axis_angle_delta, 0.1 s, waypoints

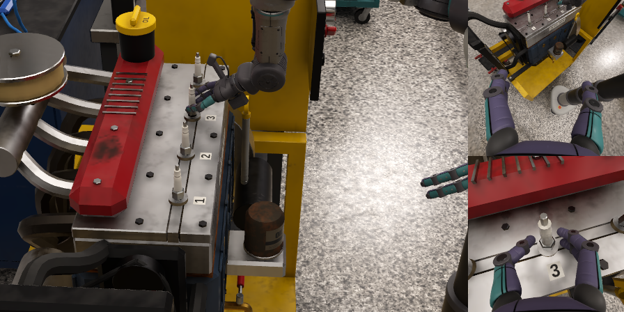R 239 -534 33, 44 -70 -56, -85 -53 1, 27, tips 0 -18 96, 8 18 97, -8 21 96. L 327 62 253, -2 -76 -65, -100 2 1, 83, tips 0 50 96, 8 -49 97, -8 -49 97. Camera 1011 414 789, -55 -60 -58, -74 67 1

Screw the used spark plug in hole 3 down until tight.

right position: 0.0 0.0 -0.2; rotation: 0.85 0.53 0.00 13.6; gripper: 2.7; thumb: 0.0 0.0 0.0; index: 0.0 0.1 0.0; middle: 0.0 -0.3 0.0
left position: 0.0 0.0 0.0
